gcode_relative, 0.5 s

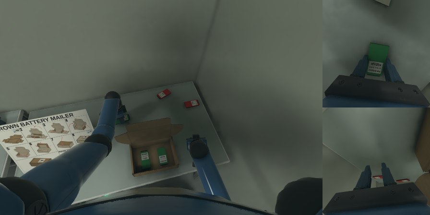R 412 -185 82, 53 -14 -84, 0 99 -17, 31. L 582 256 14, 0 0 -100, 93 37 0, 47. Base. Head 0 57. Camera 99 0 898, 54 0 -84, 0 -100 0

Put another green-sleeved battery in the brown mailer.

T2 G91 G1 X-5.9 Y0.1 Z37.2 A0.0 B-1.4 C2.5 S38.8
